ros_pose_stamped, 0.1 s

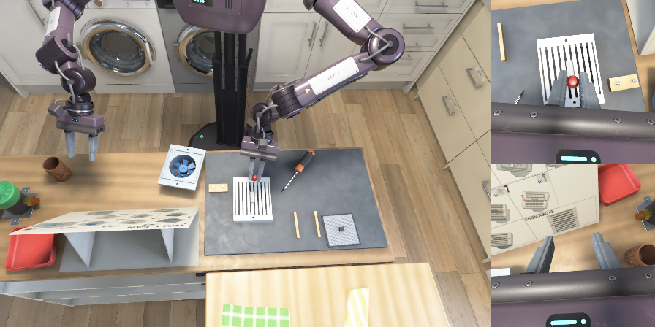R 585 -282 226, 65 2 -76, 3 -100 0, 53. L 493 211 130, 60 1 -80, 2 -100 0, 16. Base. Camera 937 237 1000, -48 -6 -87, -20 98 4
right_pose: {position: {x: 0.5853, y: -0.2822, z: 0.2263}, orientation: {x: -0.939, y: -0.014, z: -0.344, w: 0.004}}
right_gripper: {position: 0.0527}
left_pose: {position: {x: 0.4930, y: 0.2113, z: 0.1302}, orientation: {x: -0.949, y: -0.009, z: -0.314, w: 0.004}}
left_gripper: {position: 0.0160}
base: {forward: 0.0000, left: 0.0000, turn_left: 0.000}

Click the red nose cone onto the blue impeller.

right_pose: {position: {x: 0.5854, y: -0.2824, z: 0.2263}, orientation: {x: -0.939, y: -0.014, z: -0.344, w: 0.004}}
left_pose: {position: {x: 0.4897, y: 0.1572, z: 0.1335}, orientation: {x: -0.946, y: 0.077, z: -0.315, w: -0.026}}
left_gripper: {position: 0.0000}
base: {forward: -0.0001, left: -0.0002, turn_left: 0.000}
